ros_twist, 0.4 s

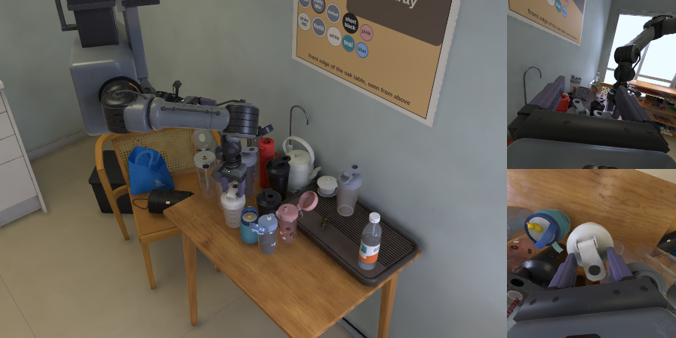R 365 -115 157, 0 0 -100, -79 62 0, 56. L 313 148 354, 69 -70 17, -71 -70 0, 94. Base. Camera 154 -1565 1410, 15 77 -62, 98 -21 -2

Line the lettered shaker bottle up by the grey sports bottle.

right_twist: {linear: {x: 0.006, y: -0.004, z: 0.088}, angular: {x: 0.00, y: 0.00, z: 0.00}}
right_gripper: {position: 0.056}
left_twist: {linear: {x: 0.000, y: 0.000, z: 0.000}, angular: {x: 0.00, y: 0.00, z: 0.00}}
left_gripper: {position: 0.094}
cmd_vel: {linear: {x: 0.000, y: 0.000}, angular: {z: 0.000}}
